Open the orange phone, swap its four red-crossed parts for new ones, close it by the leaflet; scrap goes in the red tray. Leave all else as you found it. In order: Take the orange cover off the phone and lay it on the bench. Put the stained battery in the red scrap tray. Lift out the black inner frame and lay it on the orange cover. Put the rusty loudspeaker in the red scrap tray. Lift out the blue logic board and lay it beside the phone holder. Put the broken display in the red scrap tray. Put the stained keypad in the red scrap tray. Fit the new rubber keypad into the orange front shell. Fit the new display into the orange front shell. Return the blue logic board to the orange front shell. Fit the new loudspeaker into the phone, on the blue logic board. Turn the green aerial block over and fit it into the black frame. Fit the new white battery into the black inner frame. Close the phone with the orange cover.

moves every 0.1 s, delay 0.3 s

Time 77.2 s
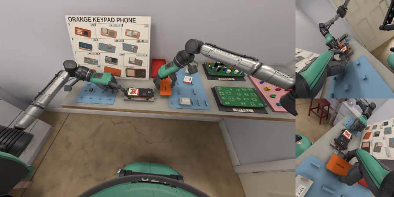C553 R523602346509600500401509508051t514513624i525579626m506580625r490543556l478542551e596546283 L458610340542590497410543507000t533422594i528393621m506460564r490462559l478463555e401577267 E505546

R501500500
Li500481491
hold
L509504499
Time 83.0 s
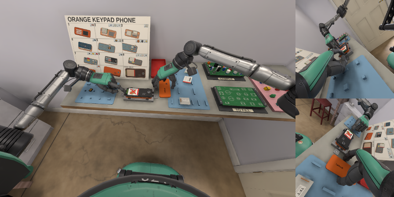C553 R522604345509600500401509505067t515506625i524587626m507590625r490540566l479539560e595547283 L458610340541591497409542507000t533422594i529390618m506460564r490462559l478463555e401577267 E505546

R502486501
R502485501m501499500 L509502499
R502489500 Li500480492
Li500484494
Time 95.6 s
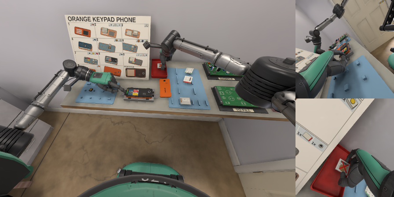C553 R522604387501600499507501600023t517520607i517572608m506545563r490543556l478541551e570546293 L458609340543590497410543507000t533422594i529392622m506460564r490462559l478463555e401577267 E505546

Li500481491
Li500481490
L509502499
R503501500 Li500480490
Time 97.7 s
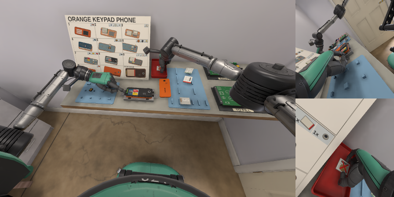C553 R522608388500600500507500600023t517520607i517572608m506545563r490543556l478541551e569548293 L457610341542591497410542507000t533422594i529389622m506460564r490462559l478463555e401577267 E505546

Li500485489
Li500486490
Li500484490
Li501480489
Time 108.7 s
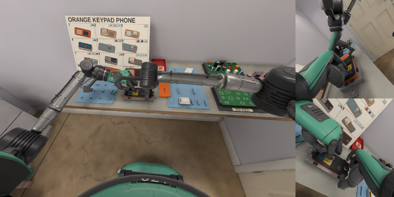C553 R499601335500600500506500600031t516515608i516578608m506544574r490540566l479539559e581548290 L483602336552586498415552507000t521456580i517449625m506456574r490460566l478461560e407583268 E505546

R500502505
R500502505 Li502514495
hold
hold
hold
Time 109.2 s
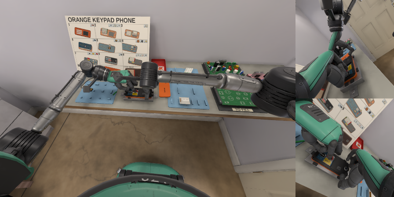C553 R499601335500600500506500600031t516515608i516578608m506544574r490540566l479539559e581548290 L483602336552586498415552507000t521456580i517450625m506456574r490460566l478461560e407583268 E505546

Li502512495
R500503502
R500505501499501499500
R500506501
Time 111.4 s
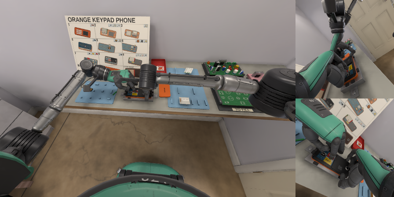C553 R499603335501600500507500600028t516517607i516576608m506544572r490541564l479539558e580549290 L483601337552586497415552507000t521456580i520450625m506456574r490460566l478461560e407583268 E505546

Rr500500499 Li502515494
Li500514494
Li503515494
hold
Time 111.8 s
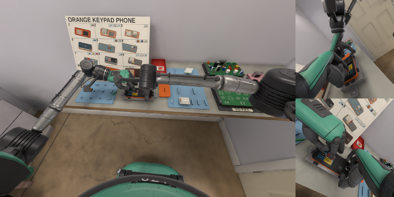C553 R499603335501600500507500600028t516517607i516576608m506544571r490541563l478539557e580549290 L483601336551586497415551507000t521456580i517450625m506456574r490460566l478461560e407583268 E505546

hold
R500501503 Li503513495
R500500503t501506498i501494498m500500499l500500499
hold
Rt500508498i501493498m500500498r500500499 Li496513494
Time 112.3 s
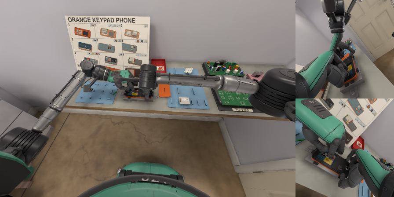C553 R499603335501600500507500600028t516517607i516576608m506544571r490541563l478539557e580549290 L483602336551586497415551508000t521456580i517452625m506456574r490460566l478461560e407583268 E505546

Rt500509497r500500498l501501499 L497521490i494512494
hold
Rt499510497i501491497m500500499l500501499
hold
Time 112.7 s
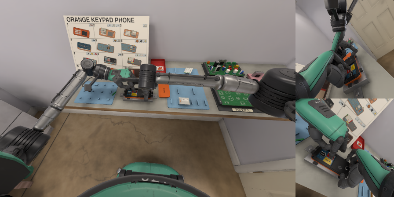C553 R498602335500600499507501600028t517517607i516576608m506544569r490541562l478540556e579549290 L483601338551586497415552506000t521456580i523454624m506456574r490460566l478461560e407583268 E505546

Ri502488496m500500498r500501499l500500499 Li502515494
Rt500510497r500501498
Li503516493
Rt500512497i502486496m500500499l500500499 Li502514494
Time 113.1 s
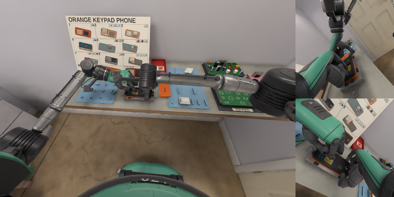C553 R499602335501600500507500600027t516518607i516577608m506544568r490541561l478541555e580549290 L483601336551586497415552507000t521456580i517450625m506456574r490460566l478461560e407583268 E505546

Li503514494
Li504515493
Rt501514496i502485495m500501498r500501499l501501499
hold
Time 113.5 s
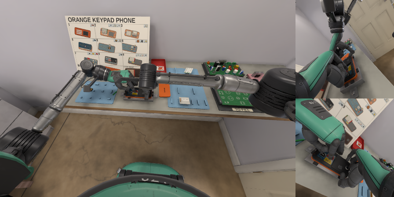C553 R499602335501600500507500600027t516518607i516577608m506544566r490542559l478540554e580549290 L483601336551586497415551508000t521456580i517451625m506456574r490460566l478461560e407583268 E505546

Rt501515495i503484494r500501498l500501498 Li504516493
hold
Rt501517495i503483494m500500499
R499503502 Li504516493
hold
Li504516493
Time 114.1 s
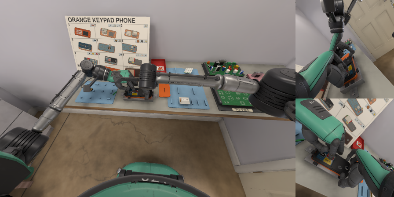C553 R499602335501600500507500600028t516518608i517577608m506545564r490543557l478542551e580549290 L483601336551586497415551508000t521456580i517451625m506456574r490460566l478461560e407583268 E505546

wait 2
L501516500i504516493
L501511500
L500506500
L499501500i504515493
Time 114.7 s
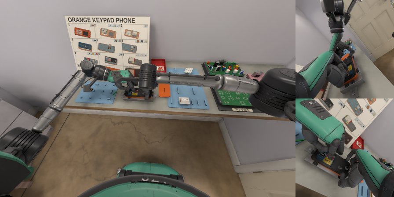C553 R499602335500600500507500600028t516518608i517577608m506545563r490543557l478542551e580549290 L483601336551586497414551508000t521456580i517452625m506456574r490460566l478461560e407583268 E505546

L497492500
L495484500
L487482502500500501500i500501500
L477488504500500502500i499495503
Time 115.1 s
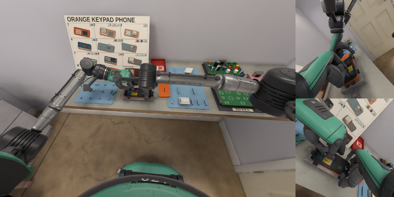C553 R498602334500600499507500600028t516518608i517577608m506545563r490543557l478542551e580549289 L483599335549587496413549507000t521456580i519463620m506456574r490460566l478461560e406582268 E505546

L465493506500500503500i499494503
L457496507500499504500i499497501
L453497507500499504500i500498501
L453497507499500504500i500498501
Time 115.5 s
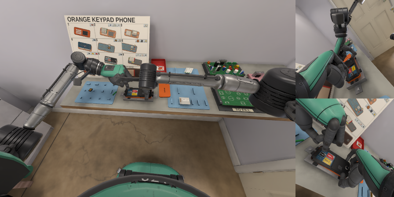C553 R498602334500600500507500600028t516518608i517577608m506545563r490543557l478542551e580549289 L473594337547588496412547507000t521457580i518457623m506456574r490460566l478461560e402579268 E505546

L458497506499500504500
L464497505499500504500i499498501e489486501
L473498505500500503500i499498501
L481499504500500502500
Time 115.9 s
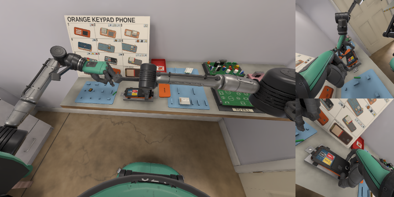C553 R499602334500600500507500600028t516518608i517577608m506545563r490543557l478542551e580549289 L454592340542591496409542506000t521456580i518454624m506456574r490460566l478461560e397573267 E505546

L491500501
L497500501500500501500
hold
hold
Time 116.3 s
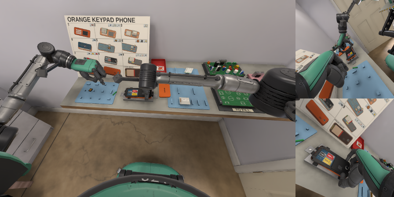C553 R499602334500600500507500600028t516518608i517577608m506545563r490543557l478542551e580549289 L445592341539592496408539506000t521456580i517452624m506456574r490460566l478461560e394570267 E505546

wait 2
R500500500
hold
L500500500
hold
R500500500
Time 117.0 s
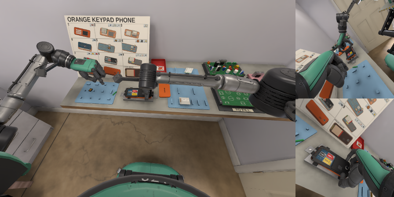C553 R499602334501600499507501600028t516518608i517577608m506545563r490543557l478542551e580549289 L445592341539592496408539506000t521456580i517452625m506456574r490460566l478461560e394570267 E505546

hold
hold
Rt503517494m500500499r499500499
Rt502512497i501487496r500500499
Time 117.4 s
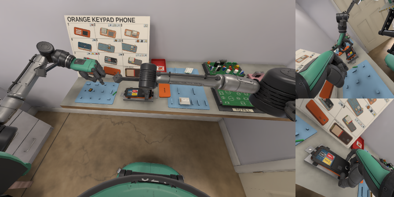C553 R499602334501600499507501600028t516518608i517577608m506545563r490543557l478542551e580549289 L445592341539592496408539506000t521456580i517452625m506456574r490460566l478461560e394570267 E505546

Rt500504499i500496499m500501500r500501500
Rt499499500i500501500m500500501r500500501
Rt499499500i500502500
Rt499498501i500503501
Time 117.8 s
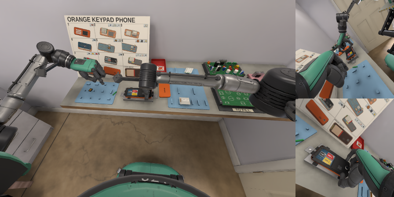C553 R499602334501600499507501600028t516518608i517576608m506545563r490543556l478542551e580549289 L445592341539592496408539506000t521456580i517452625m506456574r490460566l478461560e394570267 E505546

Rt499497502i499503502m500499503r500500502l500500501
Rm500499505r500498504l500500503
Ri499501501m500499507r500500504l501498505
Rt500499500r500500502
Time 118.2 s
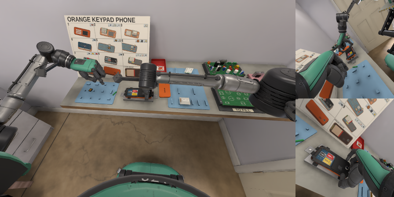C553 R499602334501600499507501600031t515516609i517579609m506545564r490543557l478542552e580549289 L445592341539592496408539506000t521456580i517452625m506456574r490460566l478461560e394570267 E505546

R498499500r500500502
R494498501l500500501
R487497502500499500500l500500501
R482497502m500500501r500499502l500500502
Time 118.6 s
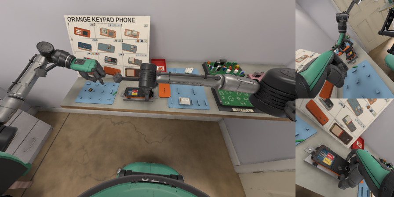C553 R498602334501600499507501600033t515514609i516580610m506544571r490542561l479540556e580549289 L445592341539592496408539506000t521456580i517452625m506456574r490460566l478461560e394570267 E505546

R483498502m500500502r500499503
R486499501501500501500m500500502r500499503
R492499501m500500502l501500501
R497499501
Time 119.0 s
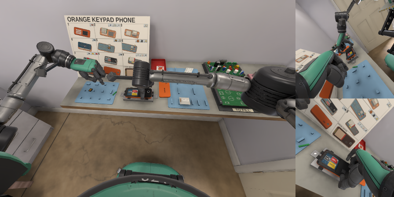C553 R492601335501600499506501600033t515514609i516580610m506544572r490541564l478540558e574549291 L445592341539592496408539506000t521456580i517452625m506456574r490460566l478461560e394570267 E505546

R499499500
hold
hold
hold
hold
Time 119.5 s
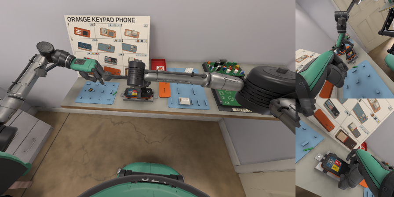C553 R489601336500600500506500600033t515514609i516580610m506544574r490540566l479540559e572549292 L445592341539592496408539506000t521456580i517452625m506456574r490460566l478461560e394570267 E505546

hold
hold
R500499499
R500498497
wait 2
R500499500
hold
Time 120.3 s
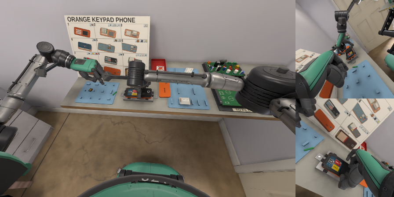C553 R490600335500600500506500600033t515514609i516580610m506544574r490540566l479540559e572549291 L445592341539592496408539506000t521456580i517452625m506456574r490460566l478461560e394570267 E505546

hold
R501501499500499500500
R502503498500498500500
R501504498
R500504499
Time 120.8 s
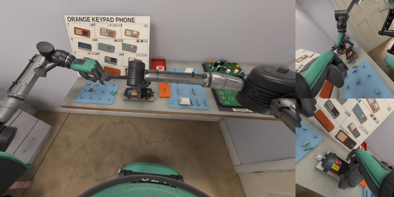C553 R490600335500600500506500600033t515514609i516580610m506544574r490540566l479540559e573549291 L445592341539592496408539506000t521456580i517452625m506456574r490460566l478461560e394570267 E505546

R500504499
R500504499
R501503500
R500500500
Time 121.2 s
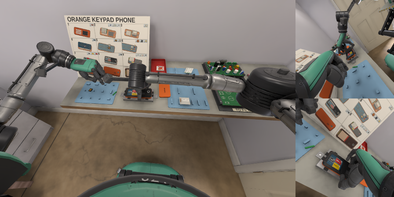C553 R490602334500600500505500600033t515514609i516580610m506544574r490540566l479540559e573550291 L445592341539592496408539506000t521456580i517452625m506456574r490460566l478461560e394570267 E505546

Rt500500499
Ri499499500
hold
hold
hold
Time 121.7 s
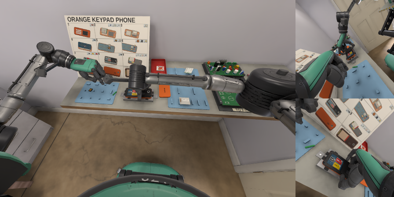C553 R490602334500600500505500600033t515514608i515580610m506544574r490540566l479540559e573550291 L445592341539592496408539506000t521456580i517452625m506456574r490460566l478461560e394570267 E505546

Rt501501500
Rt501506498
Rt500502500i500499500
Rt500505499i501494499m500500499r500500499l500500499
Ri501493499m500500497r500500497l500500498
Rt500506499i501492499
Rt500507499m500500497r500500497l500500498
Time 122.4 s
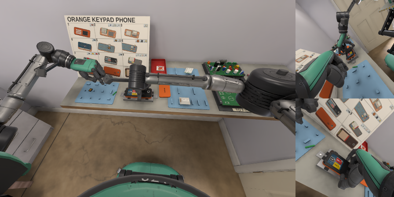C553 R490602334500600500504500600032t516515608i515581610m506544574r490540566l479540559e573550291 L445592341539592496408539506000t521456580i517452625m506456574r490460566l478461560e394570267 E505546

Ri501491498m500500497r500500497l500500498
Rt500509498m500500497l500500498
Ri501490498m500500497r500501497l500501498
Rt501510498m500500497l501501498
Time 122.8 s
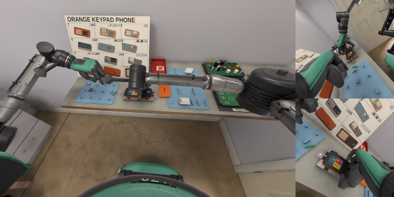C553 R490602334500600500505500600032t516515609i515580610m506544570r490540562l479540557e573550291 L445592341539592496408539506000t521456580i517452625m506456574r490460566l478461560e394570267 E505546

Rt501511498i502489497m500500497r500501498l500501498
hold
Rt501512498i502488497m500501498r500500498l500500498
Rt500506499i500494499m500501500r500500499l500500499
